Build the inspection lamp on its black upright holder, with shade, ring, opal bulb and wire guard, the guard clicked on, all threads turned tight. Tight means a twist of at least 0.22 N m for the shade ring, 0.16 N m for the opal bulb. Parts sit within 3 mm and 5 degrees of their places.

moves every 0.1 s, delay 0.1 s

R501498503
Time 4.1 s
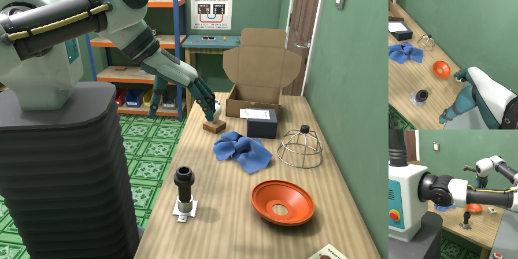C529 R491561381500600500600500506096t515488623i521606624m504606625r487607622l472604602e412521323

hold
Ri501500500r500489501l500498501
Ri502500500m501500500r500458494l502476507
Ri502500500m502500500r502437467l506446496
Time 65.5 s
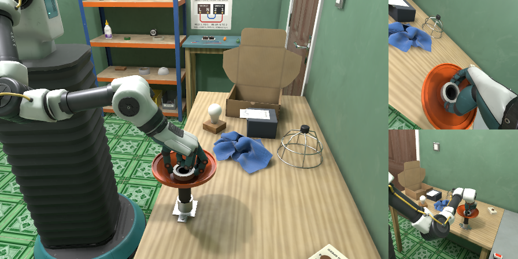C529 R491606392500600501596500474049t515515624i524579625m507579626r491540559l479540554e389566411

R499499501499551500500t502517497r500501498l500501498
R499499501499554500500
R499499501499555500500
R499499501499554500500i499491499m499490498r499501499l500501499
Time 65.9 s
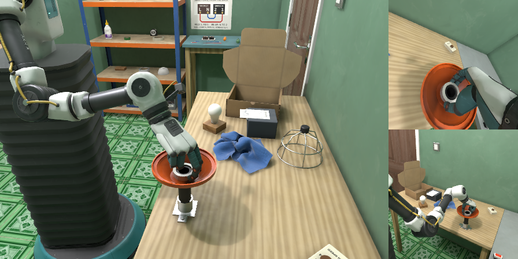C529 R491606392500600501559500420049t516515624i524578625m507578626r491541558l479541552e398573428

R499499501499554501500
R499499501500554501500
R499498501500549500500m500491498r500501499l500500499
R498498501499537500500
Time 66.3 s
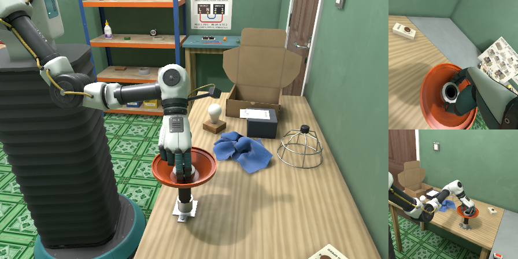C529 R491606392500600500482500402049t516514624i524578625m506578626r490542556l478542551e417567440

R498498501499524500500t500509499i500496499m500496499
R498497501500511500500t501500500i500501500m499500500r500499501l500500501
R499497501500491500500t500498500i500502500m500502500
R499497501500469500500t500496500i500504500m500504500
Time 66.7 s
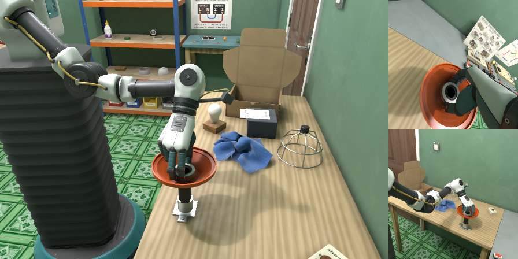C529 R491606392500600500478500402053t516512624i524580625m506579626r490541557l478542552e421564441

R498497501500454500500t500496500i500504500m500504500
R498497501500448500500t500497500
R499498501500447500500t500499500m500502500r500500502l501498502
R500499501500446499500t499501500l500499503
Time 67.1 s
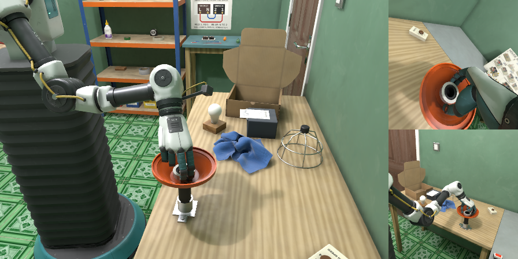C529 R491606392499600500541500409059t516509624i524583625m506583626r490541558l478541552e403573432

R500498501500446499500r500499506l501498505
R500498501500447500500r500499504l500500503
R500498501501447500500l500500503
R500498501501449500500r500500502l500500502
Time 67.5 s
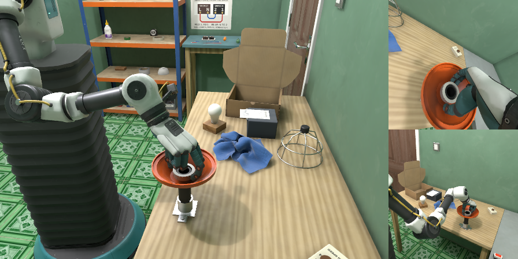C529 R491606392499600499596501472058t515510624i524583625m506584626r490540563l478540557e390569416

R499497501501452499500r500500502
R500497501501455499500r500500502
R500497501501457500500r500500502l501500501
R500498500501457500500
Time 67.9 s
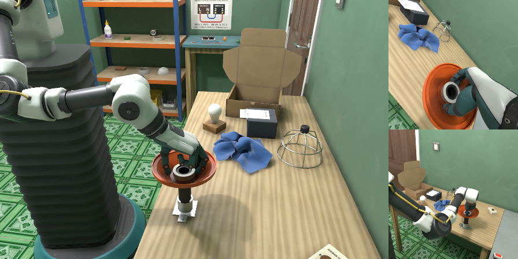C529 R491606392499600499593501536058t515510624i524583625m506584626r490540565l479540559e392560406

R500498500501457500500l500499501
R500497500500459500500l500499501
R500497502500464500500
R499498502500472500500t500507500i500493500m501492500
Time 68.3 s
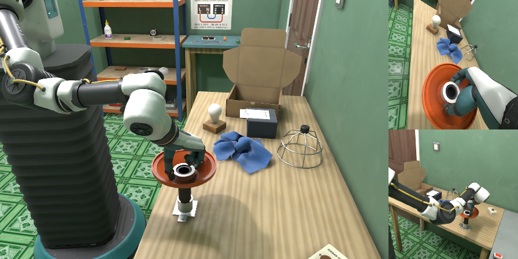C529 R491606392500600500564500577058t515510624i524583625m506584626r490540566l478539560e408553409

R499498502500484500500t500512500i500488500m501488500
R498499501500498500500t500512500i500488500m500488500
R497499500499515500500t500504500i499500500m500499499l500500499
R497499499499529500500t501512498i499499499m499497497r500500498l501500498
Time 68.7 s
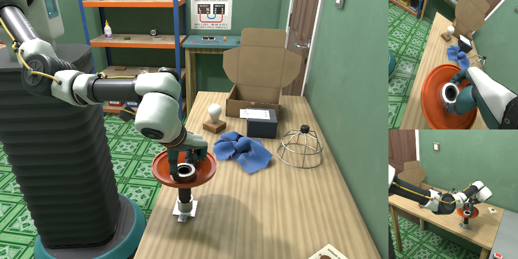C529 R491606392500600500560500580050t515513625i525577626m507578627r490540566l478539560e410552410

R497500500500536500500t502518497i498495499m499493497r500500497l501500497
R498499501500540500500i499492499r500500497
R499498502500542499500t501516498i499489499m500488498r500500497l501500497
R499499502500543499500r500500497
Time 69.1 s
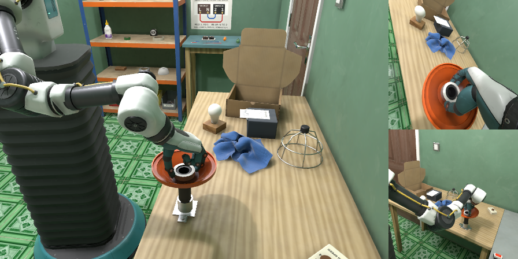C529 R491606392499600500593501537049t515516624i524579626m506580625r490540563l479539556e394559406

R499499502500543499500r500500497l501500498
R499499501500545500500t501517497r500500497l500500498
R499499501500548500500
R499499501499550500500r500501497l500501498
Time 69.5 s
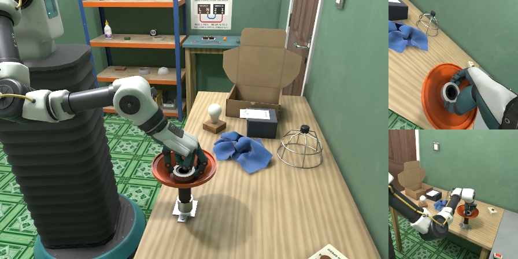C529 R491606392499600501596501473048t515516624i524579626m506579626r491540559l479539554e389568413

R499499501499552500500
R498499501499554500500
R498499501499554500500r499501499l500501499
R498499501499554500500
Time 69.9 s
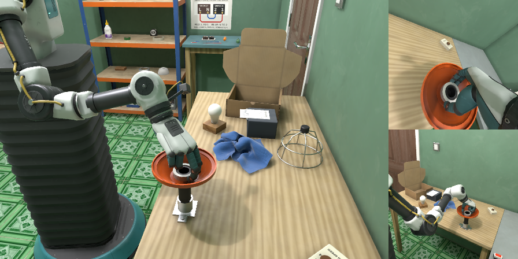C529 R491606392500600501552501414048t516516624i524579626m506579626r490541557l479540552e400573430

R498499501499555500500
R498499501499552500500r500501499l500501499
R498498501499543500500
R498498501500532500500
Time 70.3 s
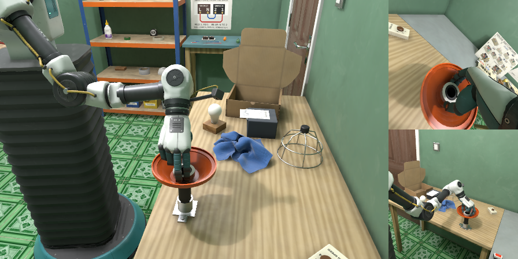C529 R491606392500600500481500402048t516515624i524578626m506579626r490542556l478542551e418566440

R498498501500517500500
hold
hold
Rt499514498i499494499m500493498r500501500
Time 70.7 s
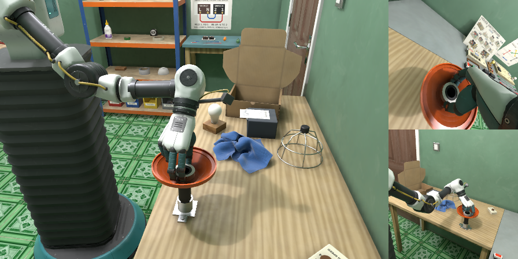C529 R491606392500600500467500406048t516515624i524578626m506578626r490542556l478542551e422563442

R498497501500496500500t500505500i500498500m500498500
R498497501500479500500t500499500i500501500m500501500r500499500
R499497501500460500500t499497500i500503500m500503500r500499500
R498497501500449500500t499495500i500505500m500505500
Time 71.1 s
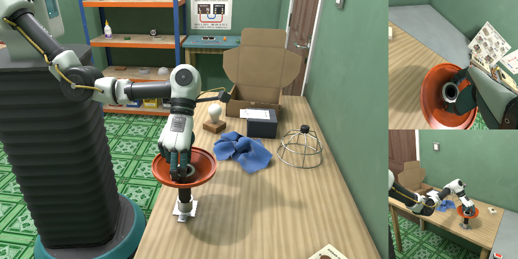C529 R491606392500600500503500400054t516512625i524581626m506581626r490542556l478542551e415568439

R499497500500446500500
R500498500500445500500i500502500m500502500r500499502l500499501
R500498501500446499500t499500500r500499504l501497503
R500498502500445499500i499500500l500498505
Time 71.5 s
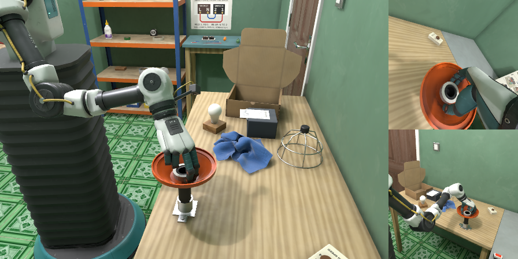C529 R491606392499600500572500431059t516510625i524584626m506584626r490540559l479540553e397573426

R500497502500446499500r500500506
R500497502501447499500l501499503
R500497501501450499500r500500504l501500502
R500497501501453500500i500499500
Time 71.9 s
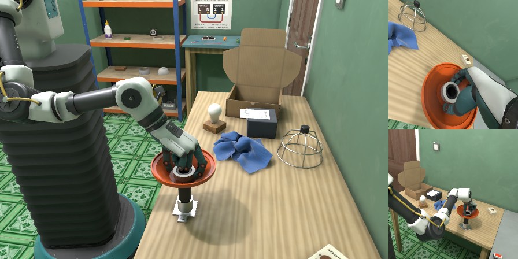C529 R491606392499600499600501498059t515510625i524584626m506584626r490540564l479539557e389566410

R500497501501456500500l500500501
R501497501501457499500l500500502
R500497501501457499500r500500501
R500497500500457499500
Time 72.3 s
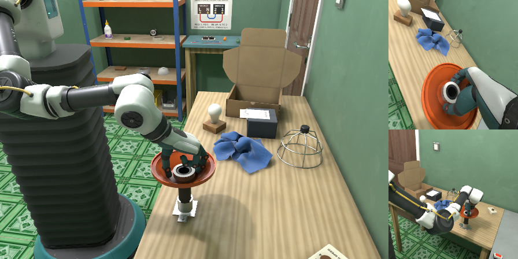C529 R491606392499600500587501550058t515510625i524583626m506584626r490540565l479539559e397558406

R500497501500460500500
R500497502500467500500t500501500m500498500
R499498503500478500500t500511500i500489500m500487500
R498499502500491500500
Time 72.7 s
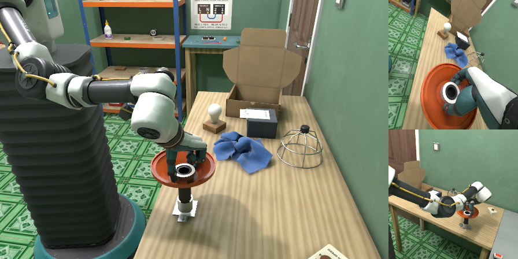C529 R491606392500600500555500584053t515513625i524581626m506580626r490540566l479539559e413551411

R498499500500507500500t500502500i500492500m500496500
R498499500499523500500t500507499i500500499m500498498
R497499500499533500500t501514498i499498499m500495497r500500497l500500498
R497499500500538500500t501518497i499495499m500492497l501500497
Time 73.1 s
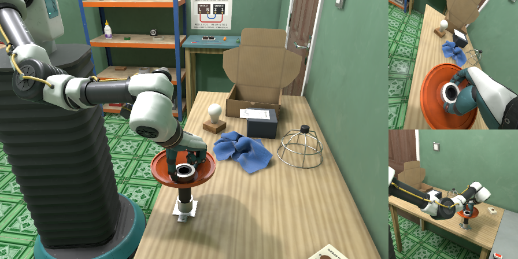C529 R491606392499600499578501562049t515515624i524579625m506580625r490540564l479539558e403555408

R499498501500541499500i499493499r500500497
R499498502500543499500t502516497i499489498m500487497r500500497l501501497
R499498502500543499500
R499498501500543499500i499490499r500500497l500500498
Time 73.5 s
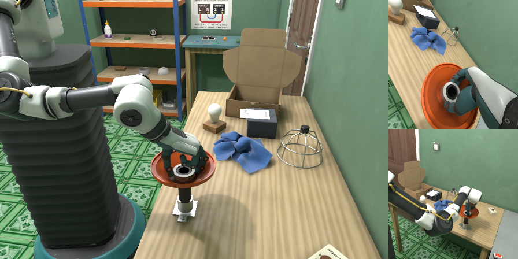C529 R491607392499600500599501515048t515516624i524579625m507579625r491540561l479540555e390562407

R499498501499546499500r500500497l500500498
R499498501499549500500
R499498501500552500500r499501498l500501498
R499498501500553500500
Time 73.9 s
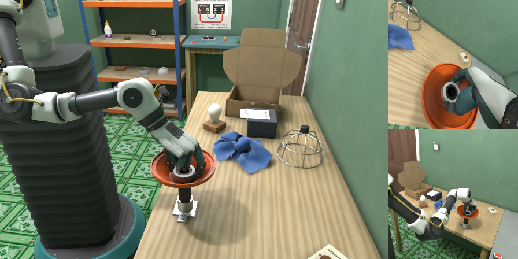C529 R491607392500600501586501448048t516515624i525578625m507579625r490541558l479540553e392571419

R499498501499554500500
R498498501499554500500t501517498i498491499m499489498r500501499l500501499
R498498501499555500500
R498498501499554501500
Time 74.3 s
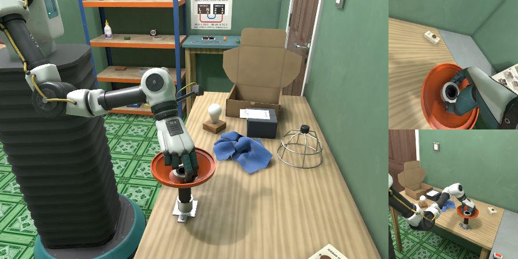C529 R491607392501600501524501403048t517515624i524578625m506578625r490542557l478541551e407572435

R498498501499548501500t500518497r500501499
R498498501499538500500
R498497501499524500500t499509499i500496500m500495499
R498496501500511500500t501500500i501500500m501500500r500499500
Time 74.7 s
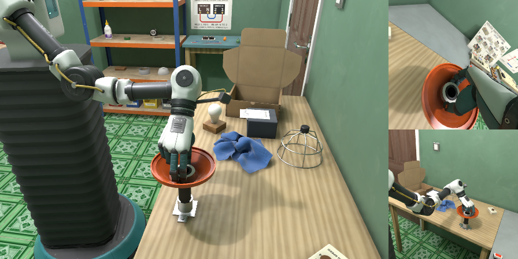C529 R491607392500600500469500405049t517514624i524578626m506578626r490542556l478541551e422563441

R498496501500491500500t500498500i500502500m500502500
R499497501500469500500t500496500i499504500m500504500
R499498501500454500500t499496500i499504500m500504500
R499498501500448500500t499498500i500503500m500504500r500500501l500500501
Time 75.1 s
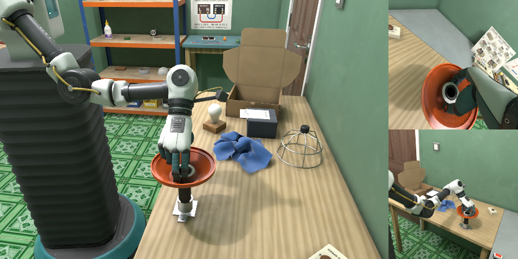C529 R491606392499600500503500400057t517510625i524582626m507582626r490541556l478541551e413570438

R499498501500446499500t499499500r500499504l501498503
R500498501500446499500t499500500l500498505
R500498501500446500500t499500500r500499507l500499504
R500498501501445500500l500500502
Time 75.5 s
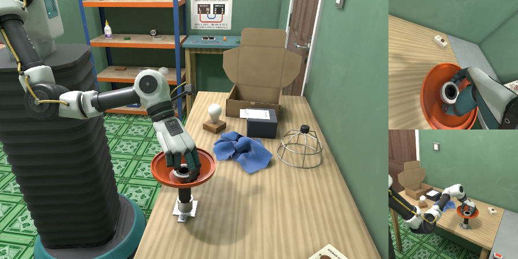C529 R491607392499600499573500432059t516509625i524583626m506584626r490540561l478539556e395573424

R500497502501448499500t499501500r500501503l501500502
R499497502501451499500r500500502
R499498501501455500500m500499500l500500502
R500498500501456500500l500500502
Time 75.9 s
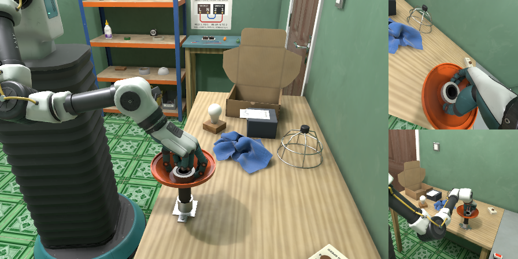C529 R491606392499600499600501496058t516511625i524583626m506584626r490540565l479539558e389565409

R500498501501457499500
R500498500501456500500
R500498500501456500500
R500497501501458500500t499499500
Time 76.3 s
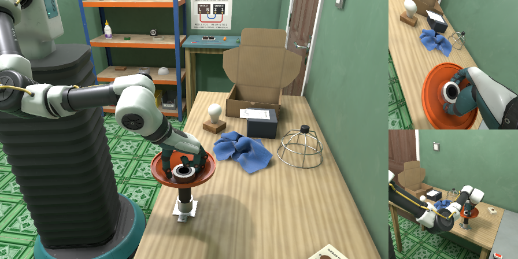C529 R491607391499600499583501556057t516511625i524584626m506583626r490540566l479539559e399557406

R500497502500464500500
R499497502500470500500t500505500i500494500m500494500
R499498502500482500500t500512500i500488500m500487500
R498499502500496500500i500488500
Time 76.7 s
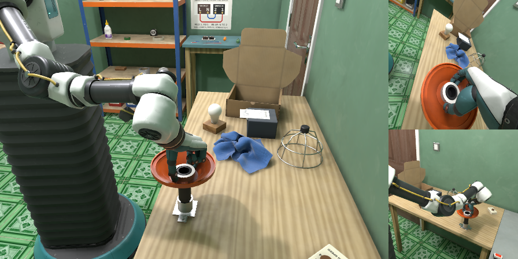C529 R491606392500600500553500585050t515514625i524579626m506579626r490540566l479539559e414550411

R497499500499514500500t500503500i499500500m500499499
R497500499499527500500t501511498i499499499m500498498r500501498l500500499
R497500499500534500500t502518497i499495499m500494497r500500497l500500497
R498499501500538499500i499492498m500491497l501500497
